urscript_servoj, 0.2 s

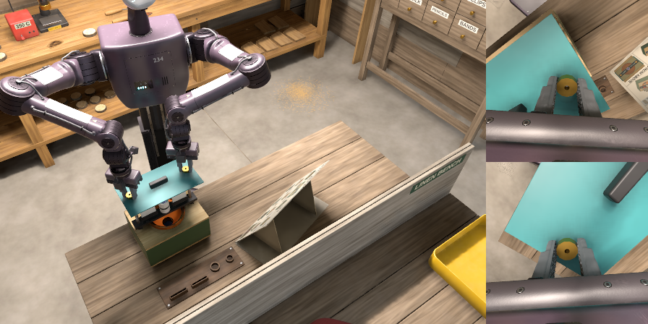R joints 116 40 -130 118 -61 7 -162, 413 -180 1055, 0 1 -100, 57 82 1, 27. L joints 101 20 -109 117 -72 2 162, 359 39 1057, 0 0 -100, 41 91 0, 26. Torso joints 880. Base. Camera 1443 -102 2231, -65 22 -73, 33 94 -1
servoj([2.0179, 0.7027, -2.2631, 2.0632, -1.0639, 0.1178, -2.8347]) # right
rq_move(192) # right
servoj([1.7658, 0.3561, -1.9048, 2.0486, -1.2546, 0.0357, 2.8220]) # left
rq_move(195) # left
set_torso([0.880])
set_base([0.000, 0.000, 0.0000])

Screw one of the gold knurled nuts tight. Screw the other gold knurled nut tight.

servoj([1.9719, 0.7285, -2.2080, 2.0589, -1.1073, 0.0930, -2.4114]) # right
rq_move(206) # right
servoj([1.7930, 0.3463, -1.9387, 2.0511, -1.2192, 0.0477, 2.3913]) # left
rq_move(208) # left
set_torso([0.881])
set_base([0.000, 0.000, 0.0005])
